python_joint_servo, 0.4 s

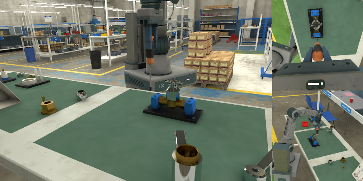R joints 28 10 -16 104 3 67 107, 385 -294 249, 1 0 -100, 46 -89 1, 31. Torso joints 535. Base. Camera 964 -731 325, -80 51 -32, 54 84 -4
arm.servo_j([0.496, 0.169, -0.274, 1.807, 0.053, 1.166, 1.875])
arm.gripper.move(0.031)
torso.move(0.535)
base.move(0.000, 0.000, 0.000)

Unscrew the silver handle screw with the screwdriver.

arm.servo_j([0.498, 0.154, -0.278, 1.782, 0.047, 1.206, 1.872])
arm.gripper.move(0.026)
